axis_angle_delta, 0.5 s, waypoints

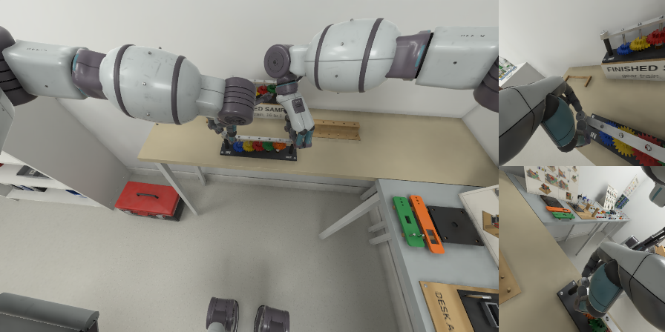R 647 -80 78, 0 0 -100, -86 -51 0, 9, tips 24 37 134, 26 78 136, 8 54 93. L 631 166 80, 1 0 -100, -62 -78 0, 10, tips 24 -36 134, 26 -79 136, 9 -54 93. Base. Camera 205 10 576, 53 8 -84, 15 -99 0

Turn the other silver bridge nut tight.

right position: 0.1 0.1 0.0; rotation: 0.00 0.00 -1.00 29.0; gripper: 0.0; thumb: 0.2 1.2 -0.6; index: 0.3 -1.4 -0.7; middle: 0.0 -0.1 -0.5
left position: 0.2 0.1 0.0; rotation: 0.01 0.00 -1.00 29.3; gripper: 0.0; thumb: 0.1 -0.9 -0.4; index: 0.2 1.0 -0.5; middle: 0.0 0.0 -0.6
base: 0.1 0.0 0.0
